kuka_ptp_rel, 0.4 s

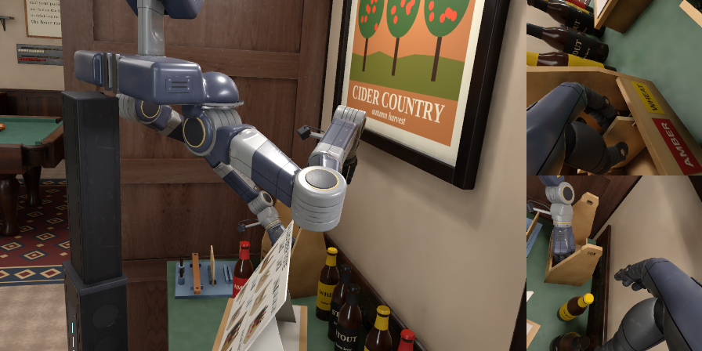R joints 76 76 -74 110 92 -73 -15, 437 -242 433, 0 0 -100, 69 72 0, 96, tips 15 -12 123, 21 106 124, 4 106 125, -13 107 122, -28 104 102. L joints 16 60 -123 43 -17 31 39, 536 20 80, 40 -16 -90, 30 95 -3, 14, tips 14 -32 124, 23 -61 125, 6 -62 125, -10 -41 65, -22 -39 59. Torso joints 796. Base. Camera -406 -1053 788, 58 77 -27, 81 -59 6

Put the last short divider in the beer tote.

L: PTP_REL {A1 2.63, A2 5.75, A3 -2.57, A4 8.36, A5 -0.46, A6 -2.66, A7 4.50}
L: GRIP(22.9)
L: SET_thumb({thumb_x 1.0, thumb_y 3.8, thumb_z 0.0})
L: SET_index({index_x 0.0, index_y -4.9, index_z 0.0})
L: SET_middle({middle_x 0.0, middle_y -3.9, middle_z 0.0})
L: SET_ring({ring_x 0.0, ring_y 1.0, ring_z 0.6})
